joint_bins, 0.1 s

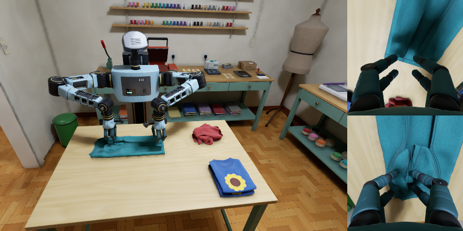R joints 105 51 -111 125 92 -77 75, 382 -161 58, 0 0 -100, 100 -6 0, 25, tips 18 -21 131, 19 20 132, -19 21 132, -19 -21 131. L joints 111 36 -115 105 104 -74 81, 456 127 85, 0 0 -100, -95 -31 0, 30, tips 18 23 131, 19 -23 131, -19 -23 131, -19 23 131. Torso joints 619. Base. Camera 1333 63 788, -84 14 -53, 14 99 4

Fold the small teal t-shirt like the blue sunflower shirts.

127 127 125 126 127 131 126 57 128 128 128 128 128 128 128 128 128 128 128 128 127 127 127 125 128 128 138 68 128 128 128 128 128 128 128 128 128 128 128 128 128 128 128 128
